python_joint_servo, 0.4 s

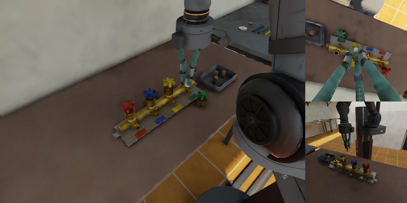R joints 16 57 24 117 -13 47 -99, 300 -353 186, -1 1 -100, -24 97 1, 18. Torso joints 814. Base. Camera 364 92 552, 10 -67 -74, -99 -9 -6
arm.servo_j([0.287, 0.995, 0.419, 2.035, -0.224, 0.812, -1.726])
arm.gripper.move(0.018)
torso.move(0.814)
base.move(0.000, 0.000, 0.000)

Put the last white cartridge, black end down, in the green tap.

arm.servo_j([0.476, 0.842, 0.635, 1.711, -0.253, 0.927, -1.800])
arm.gripper.move(0.000)
